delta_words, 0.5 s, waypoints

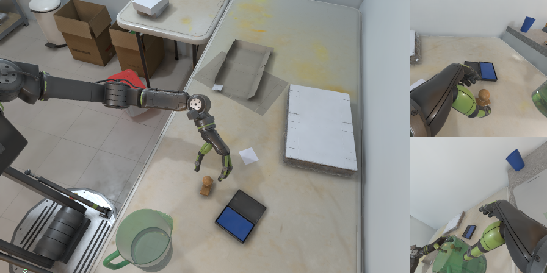R -169 654 -30, 40 12 91, 91 0 -41, 96, tips 15 -12 123, 21 106 124, 4 106 125, -13 107 122, -28 104 102. L 29 777 398, -29 68 -67, -92 0 40, 66, tips 15 -6 125, 21 -87 125, 4 -86 125, -12 -87 122, -27 -87 109. Camera 862, 2 82 57, 100 -2 0

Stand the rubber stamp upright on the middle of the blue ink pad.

R right 0 tipaway 0 L left 5 down 19 near 13 close 12t501488499i500507500m500505499r500502500l500500500
